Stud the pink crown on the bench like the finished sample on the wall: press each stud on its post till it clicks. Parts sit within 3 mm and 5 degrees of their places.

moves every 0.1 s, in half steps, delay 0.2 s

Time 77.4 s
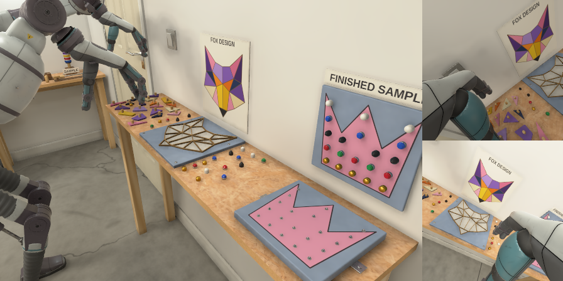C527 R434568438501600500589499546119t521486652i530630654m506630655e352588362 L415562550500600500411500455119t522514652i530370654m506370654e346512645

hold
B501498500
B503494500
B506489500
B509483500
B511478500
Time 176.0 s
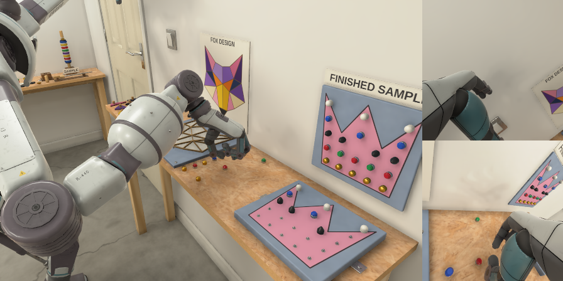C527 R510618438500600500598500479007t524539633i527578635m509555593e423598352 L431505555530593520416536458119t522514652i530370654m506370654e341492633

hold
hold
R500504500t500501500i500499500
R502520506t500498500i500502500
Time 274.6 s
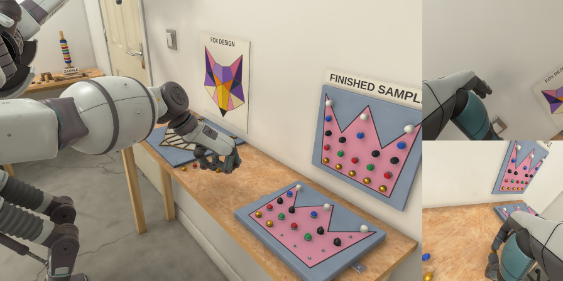C527 R507617415502598519596504473000t525544633i527572636m508556579e407543323 L431505555530593520416536458119t522514652i530370654m506370654e341492633

R554502410e482504493
R556498411e486504495
R554500412e490506496
R554498412
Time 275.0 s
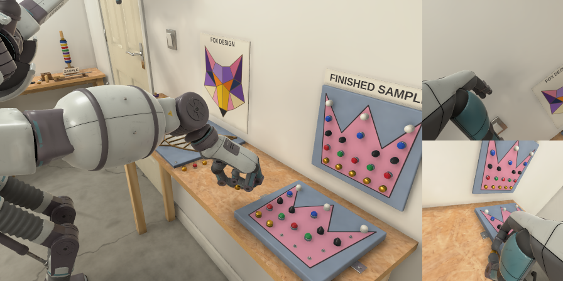C527 R519618395501598520596504472000t525544633i527572636m508556579e403544321 L431505555530593520416536458119t522514652i530370654m506370654e341492633

R552500414
R549502420
R541506432
R534510446
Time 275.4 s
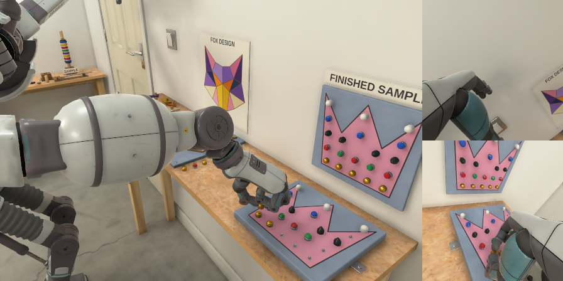C527 R531618376502598520596504472000t525544633i527572636m508556579e403543322 L431505555530593520416536458119t522514652i530370654m506370654e341492633

R523516465
R511518481
R504512492
hold
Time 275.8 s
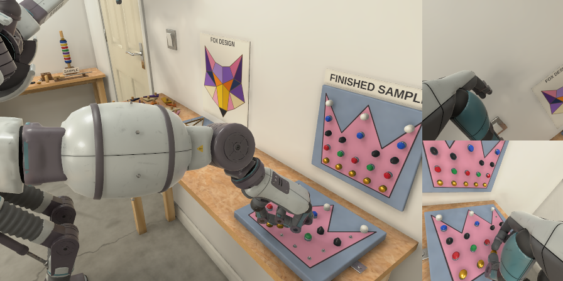C527 R538621366502598520596504472000t525544633i527572636m508556579e405542322 L431505555530593520416536458119t522514652i530370654m506370654e341492633

R500500500
hold
hold
hold
R498502498
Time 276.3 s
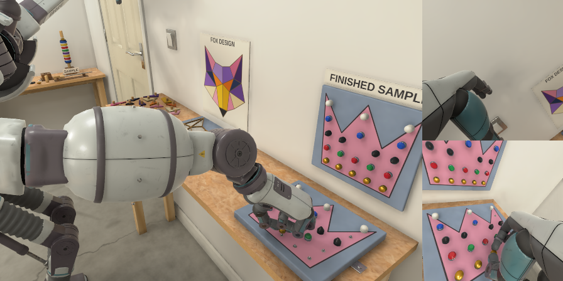C527 R538621365502598519596503472000t525544633i527572636m508556579e406542322 L431505555530593520416536458119t522514652i530370654m506370654e341492633

R498506498
R500508498
R500508500
R500510500
R500508500
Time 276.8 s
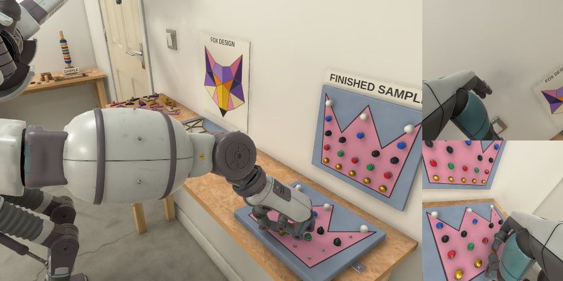C527 R538623365502598519596503472000t525544633i527572636m508556579e406542322 L431505555530593520416536458119t522514652i530370654m506370654e341492633

hold
hold
R500500500t501508496i502492495
R500498500t500503499i500497499
Rt500499500i500501500
